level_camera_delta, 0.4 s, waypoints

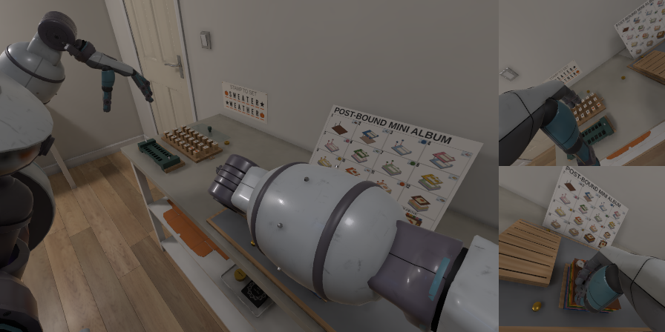R 71 481 410, 0 100 2, 91 -1 41, 14, tips 20 41 153, 34 76 155, 9 74 154. L -423 269 823, 0 100 0, -76 0 -65, 119, tips 21 14 152, 30 -130 154, 6 -130 154. Base. Camera 1353, -2 55 83, 100 3 0

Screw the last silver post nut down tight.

R498501502498600499486t504522492i498487496m500490496 L500501500500500500500
